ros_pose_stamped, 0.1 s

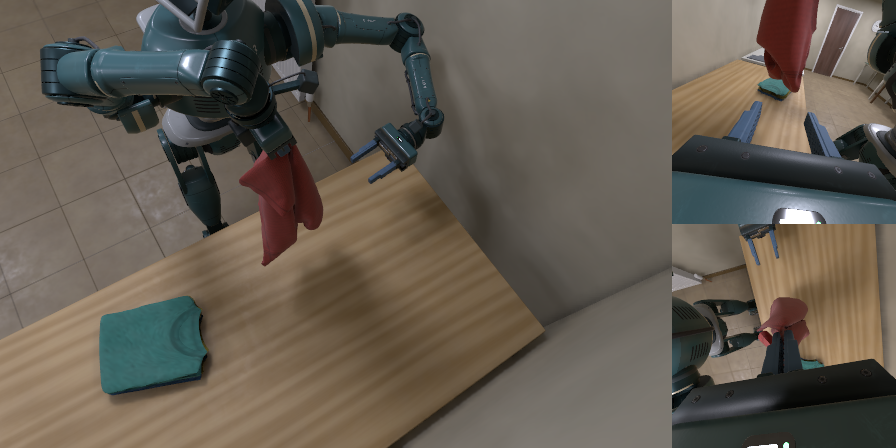R 445 -41 1377, -1 31 -95, 100 1 0, 3. L 413 198 1085, 7 -99 -15, -100 -8 0, 60. Base. Camera 846 -243 2010, -33 29 -90, 53 85 8
right_pose: {position: {x: 0.4455, y: -0.0406, z: 1.3768}, orientation: {x: -0.695, y: -0.702, z: -0.107, w: 0.111}}
right_gripper: {position: 0.0034}
left_pose: {position: {x: 0.4133, y: 0.1979, z: 1.0846}, orientation: {x: 0.555, y: -0.516, z: 0.479, w: 0.443}}
left_gripper: {position: 0.0601}
base: {forward: 0.0000, left: 0.0000, turn_left: 0.000}

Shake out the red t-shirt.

right_pose: {position: {x: 0.4453, y: -0.0407, z: 1.3771}, orientation: {x: -0.695, y: -0.702, z: -0.108, w: 0.111}}
right_gripper: {position: 0.0052}
left_pose: {position: {x: 0.3986, y: 0.1646, z: 1.0774}, orientation: {x: 0.560, y: -0.501, z: 0.493, w: 0.438}}
base: {forward: 0.0001, left: -0.0001, turn_left: 0.000}
